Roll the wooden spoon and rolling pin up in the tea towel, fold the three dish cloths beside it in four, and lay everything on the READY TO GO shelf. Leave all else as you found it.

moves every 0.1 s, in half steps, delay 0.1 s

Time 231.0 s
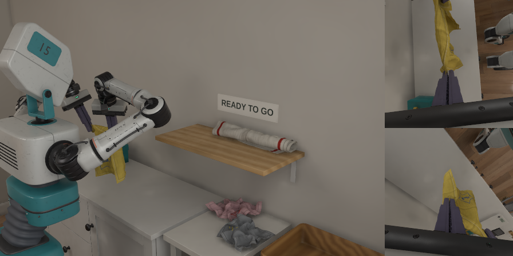C517 R417628647502593536401498511002e468581571 L384630681539592497437524426002e303610711

hold
hold
hold
hold
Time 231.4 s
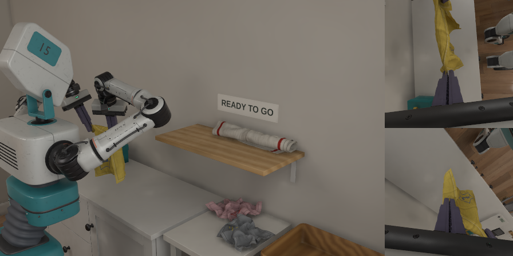C517 R417628647502593536401498511002e468581571 L384630681539592497437524426002e303610711

hold
hold
hold
R499508497 L496506500
R494518494 L489514499
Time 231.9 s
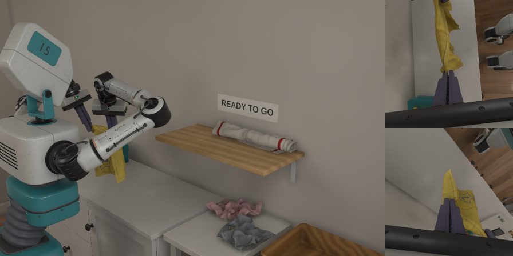C517 R417628647502593536401498511002e468581571 L384630680539592497437524426002e303610711

R490528494 L486522497
R487536495e500504504 L485526498
R489544496e500506507 L487532499499500497500
R489546499497502501500e501510510 L487536502
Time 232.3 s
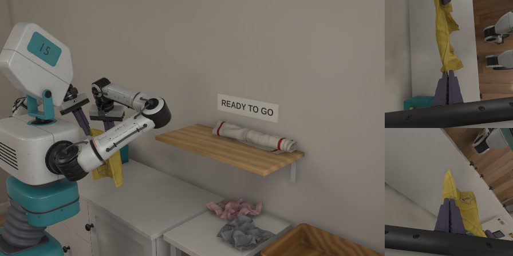C517 R414634646502593536401498511002e468582572 L382635680539592497437525426002e299612710

R492546502 L491538504
R499544506 L493538508
R506540513 L503536515
R514540520 L512536523
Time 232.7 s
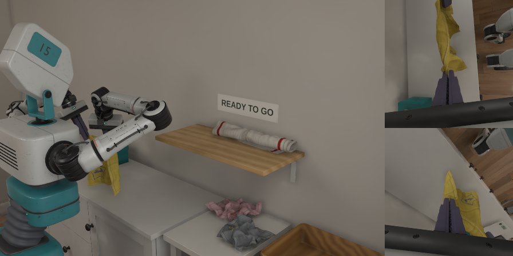C517 R413644647502594535401497511002e469585575 L380643681540592497437525426002e292616708

R524538527 L519536531
R530536533 L525536537
R532534537 L528534539
R533534535 L531534538
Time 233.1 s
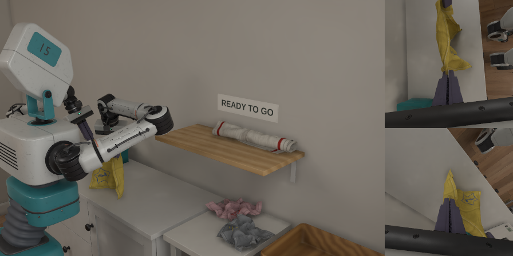C517 R417651654501594534401497511002e470590578 L385651687540592497437525426002e292619708

R533534530501502498500 L530534536
R533534528 L528534532503498499500
R531534527502504497500 L527534529504498498500
R531536527 L527534529
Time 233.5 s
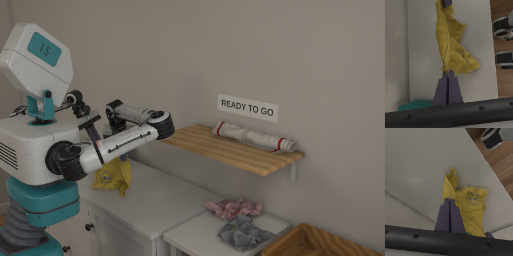C517 R424658661502594535401498511002e471595580 L391658694540592498438525426002e295623709

R531536527502502497500e501512505 L527536529502498497500
R532536525 L529534530
R532534525504504498500 L526534531504498498500
R531534527 L526534531
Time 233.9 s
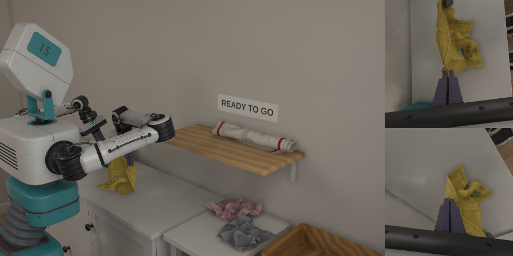C517 R430666667504593536401499512002e471599581 L397665700541591499439527426002e298626710

R528532523 L524532527502500497500
R526528519501502498500 L521528524
R520522514502502497500 L515522518
R516514509 L510514515503498499500
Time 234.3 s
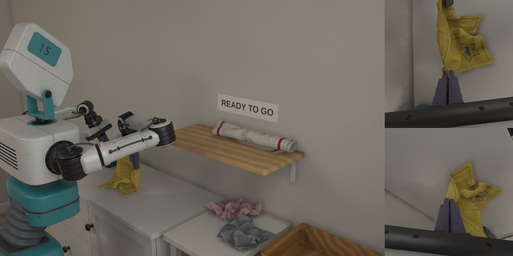C517 R435672671505593537401500512002e472603583 L402672705543590500439529426002e301629710

R509508505 L504508509
hold
R505502499
L499500502
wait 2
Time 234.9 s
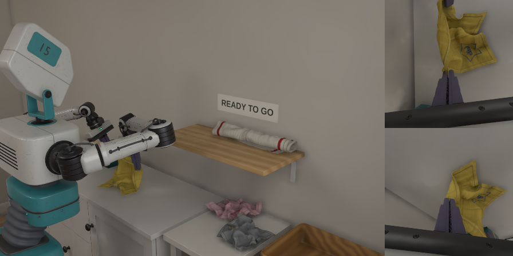C517 R436673673506592538401501512002e472604583 L403673706543590501440530426002e302630710

R507508504 L504508509499500502500
R514516512499504497500 L509516517
R520526521500504496500 L515524522499502506500e519502504
R523530525501504494500 L519530527498502508500
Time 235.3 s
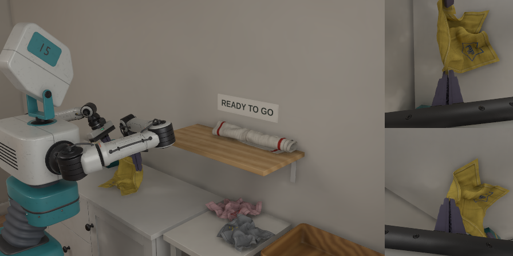C517 R437675675507592538401502513002e471605585 L405675708542591500439528426002e303630710

R526532527503504495500 L522534531498502508500
R528534528503502495500 L520536530498502508500
R526534527501502494500 L521536528498502508500
R526534527501504494500 L523534529498502508500
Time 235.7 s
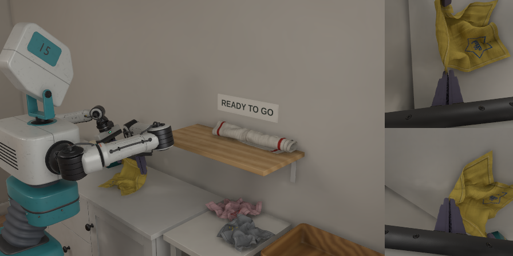C517 R442682681510591539401505514002e470608588 L410682714536593497436522427002e311632711

R527534525501504494500 L522536526499502511500
R527534522501502494500 L522536526498502512500
R527534522501502494500 L523536525496502511500
R527532522501502494500 L521534524496504511500
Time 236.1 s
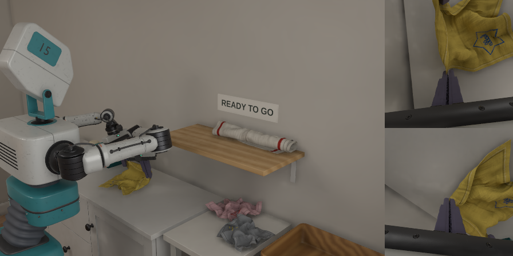C517 R447689686515591539402510515002e468612592 L415689719528596494433515427002e321633711

R521526519 L517528519497502510500
R516520512500502496500 L511520513499500506500
R509510505 L505510507501500503500
hold
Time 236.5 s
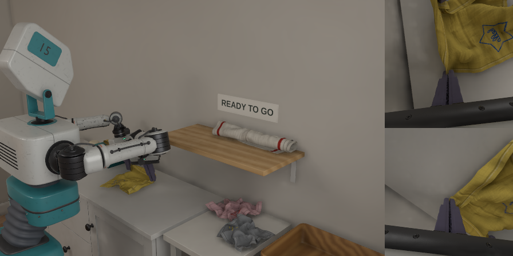C517 R451695689518590539402513515002e466616595 L418695723522597491431509428002e330634709

hold
L500500500
R503502499500500500538 L500502500500500500538
hold
hold
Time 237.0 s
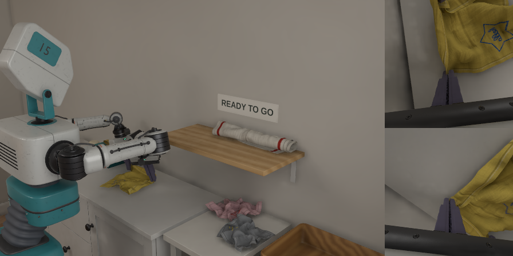C517 R451695690518590540402513515003e466616595 L418695723522597492431509428002e331634709

hold
hold
hold
hold
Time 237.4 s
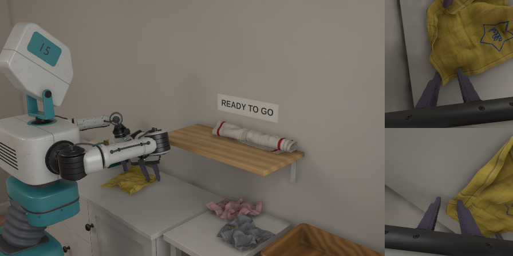C517 R451695689518590540402513516040e466616595 L418695723521597492431509428040e331635709

hold
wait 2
R497484498500500500494 L499484502500500500494
R496468495 L499468502
R493454492 L497452501
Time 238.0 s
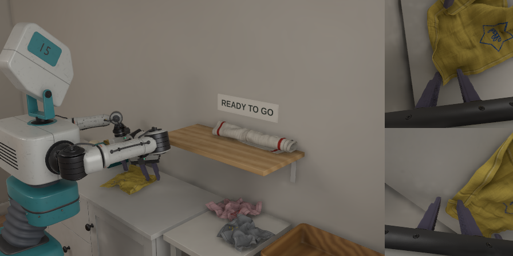C517 R451693689518590540402513516040e466615595 L418693723522597492431509428040e331634709

R490446490501502503500 L497448501
R485452487500512507500 L496452502499500502500
R485464482500522512500 L496464500
R486472480498528515500 L491472495499502502500
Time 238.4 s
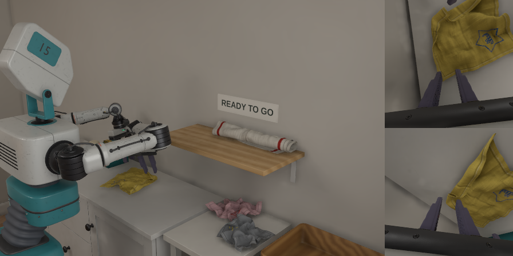C517 R448681686517591539403508524034e467609592 L417682723521597491431509428034e331629710

R486476480499530518500 L489476491
R484480479502530517500 L486478488499500502500
R485482478502532517500 L484482484496500502500
R488482477500532516500 L480484482
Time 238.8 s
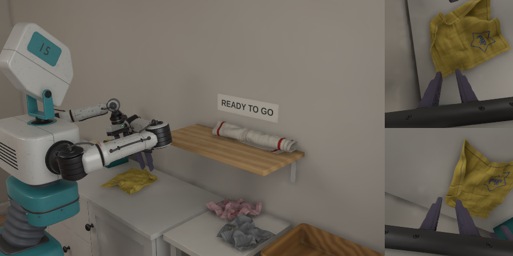C517 R445677682514592536410497543034e468607591 L415677721520598491431507428034e330627711

R488484477499532518500 L479486481
R486488476499530518500 L477486480499500502500
R486488476500530516500 L478488478
R488488477502532517500 L478488478499502502500
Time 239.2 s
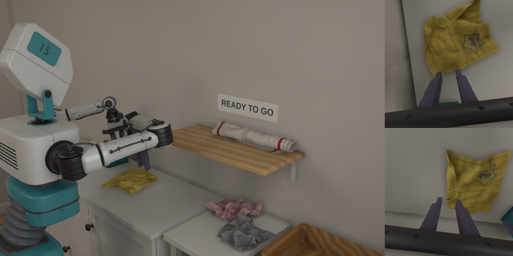C517 R442674677511594533424486563034e469606588 L410674717519598490431506428034e326627712

R488490477501532519500 L476490477
R487494479499530518500 L476492477496500502500
R487494479500530516500e506492485 L478494478
R487494479500530516500 L479494481
